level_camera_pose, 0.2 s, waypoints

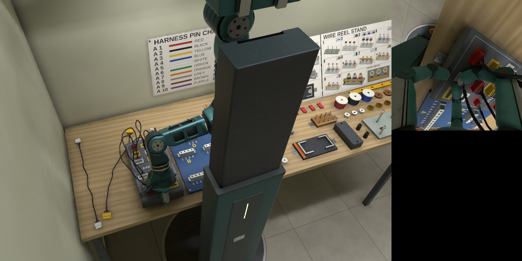R -108 1100 678, -7 99 13, -34 -15 93, 21, tips 0 -23 135, 14 8 131, -15 9 133. Base. Camera 1924, 1 75 67, 100 -2 0
R473775420493599513466485593021t500500500i500500500m500500500 B500500500

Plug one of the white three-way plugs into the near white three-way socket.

R473776419493599515465484592006t500493507i494497499m508495494
